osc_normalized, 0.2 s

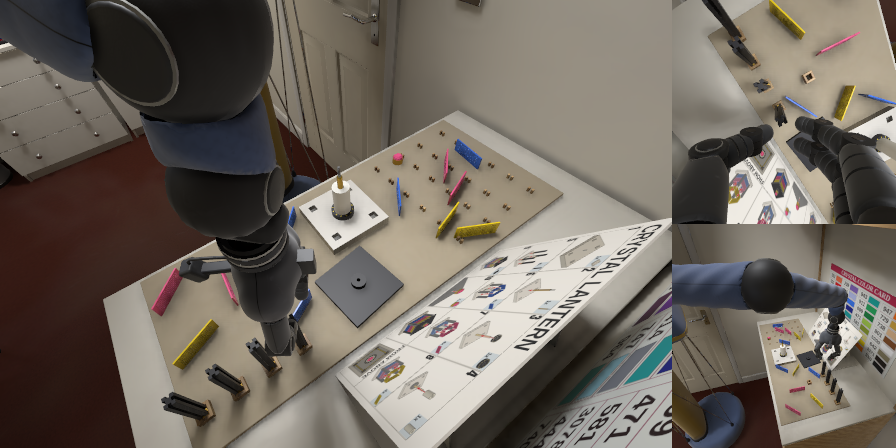R 769 -592 1055, -7 4 -100, -62 78 7, 27, tips 0 -25 177, 15 24 178, -15 24 178. Base. Camera 952 -676 1472, -41 45 -79, 80 60 -7

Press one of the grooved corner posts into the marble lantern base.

[0.007, -0.016, -0.043, 0.003, 0.002, 0.024, 0.64, 0.000, 0.000, 0.000, 0.000, 0.000, 0.000, 0.000, 0.000, 0.000, 0.000, 0.000, 0.000]
